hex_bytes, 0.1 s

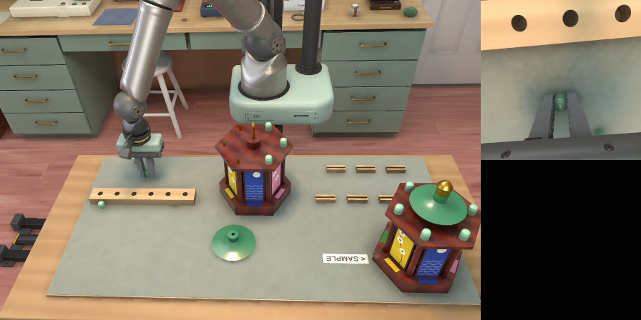R -291 794 831, 0 100 0, -100 0 5, 15. Camera 820, -3 67 74, 100 4 0

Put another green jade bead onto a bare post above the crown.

7FC8057D9800800800FFF
